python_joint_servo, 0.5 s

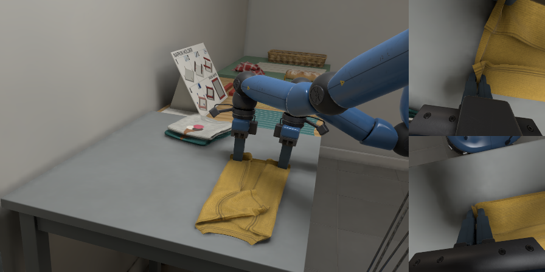R joints -4 -6 121 4 -110 5, 396 -180 16, 8 7 -99, 0 100 7, 8. L joints -42 48 40 -3 -90 -133, 533 -177 15, 0 7 -100, -9 99 7, 7. Torso joints 638. Base. Camera 314 917 480, 27 -90 -34, -95 -31 6
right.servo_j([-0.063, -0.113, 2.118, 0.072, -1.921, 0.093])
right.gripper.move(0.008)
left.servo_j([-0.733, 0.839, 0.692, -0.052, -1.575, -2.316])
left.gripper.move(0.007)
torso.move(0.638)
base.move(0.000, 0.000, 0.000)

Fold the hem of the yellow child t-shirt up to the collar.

right.servo_j([-0.104, -0.131, 2.222, 0.061, -1.931, 0.144])
right.gripper.move(0.006)
left.servo_j([-0.697, 0.690, 1.056, 0.006, -1.693, -2.353])
left.gripper.move(0.005)
